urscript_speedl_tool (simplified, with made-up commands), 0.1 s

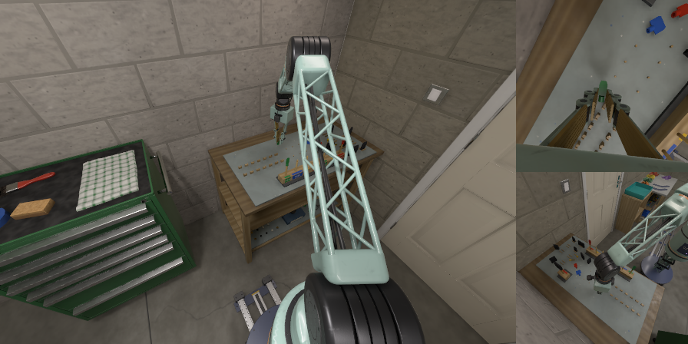R 143 758 1083, 0 100 4, 80 2 -60, 19. Base. Camera 860, 0 70 72, 100 0 0

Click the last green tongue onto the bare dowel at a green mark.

speedl(in_tool([0.012, 0.122, -0.090, 0.12, 0.51, -0.56]), a=5)
rq_move(255)
set_base([0.000, 0.000, 0.00])
